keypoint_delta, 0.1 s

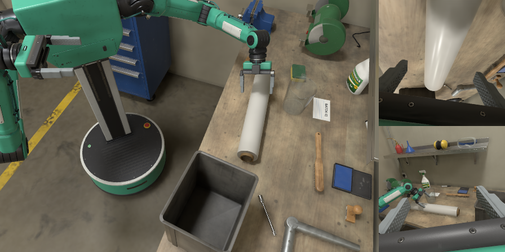R -299 495 555, 99 7 9, 9 -3 -100, 110. L 286 907 802, 6 82 -56, 93 -25 -27, 110. Camera 1046, 0 83 56, 100 0 0

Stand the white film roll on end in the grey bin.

R500500500500500500500500500 L504529494499499498499499500
